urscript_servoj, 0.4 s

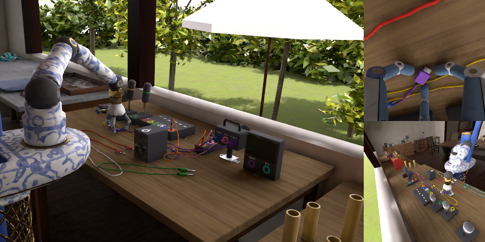R joints -53 65 -38 79 -135 -51 143, 537 278 759, 1 0 -100, 77 64 0, 45, tips 0 -30 132, 26 15 132, -26 15 132. Torso joints 515. Base. Camera -421 -1157 1376, 67 68 -31, 72 -69 5
servoj([-0.9303, 1.1350, -0.6664, 1.3806, -2.3530, -0.8958, 2.5013])
rq_move(175)
set_thumb([0.000, -0.030, 0.132])
set_index([0.026, 0.015, 0.132])
set_middle([-0.026, 0.015, 0.132])
set_torso([0.515])
set_base([0.000, 0.000, 0.0000])

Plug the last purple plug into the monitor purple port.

servoj([-0.9295, 1.1401, -0.6662, 1.3776, -2.3502, -0.8949, 2.5044])
rq_move(185)
set_thumb([0.000, -0.028, 0.132])
set_index([0.021, 0.013, 0.130])
set_middle([-0.021, 0.012, 0.130])
set_base([0.000, 0.000, 0.0001])
